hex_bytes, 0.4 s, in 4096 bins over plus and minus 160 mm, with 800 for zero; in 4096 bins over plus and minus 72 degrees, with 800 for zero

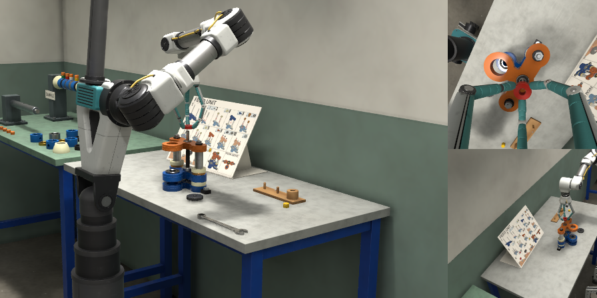R -123 417 2393, 0 100 0, 79 0 61, 28, tips 0 -20 199, 18 11 199, -18 10 199. Base. Camera 644, 0 21 98, 100 -1 0

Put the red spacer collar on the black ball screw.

8107FB98C800800800EBB800800800800800800800800800800800800
